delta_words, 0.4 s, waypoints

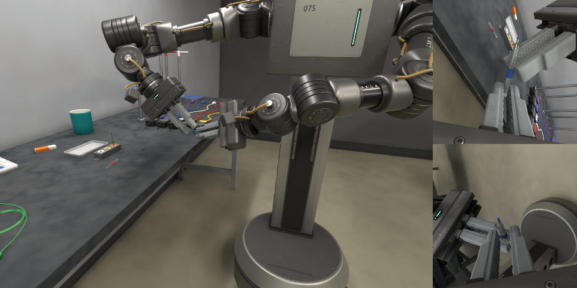R -67 174 579, 68 71 -19, -71 70 9, 14. L -36 194 591, -82 36 45, -1 -80 60, 6. Camera 1128, 1 35 94, 100 -2 0

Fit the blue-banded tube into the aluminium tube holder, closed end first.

R up 1 close 14 L right 0 close 6
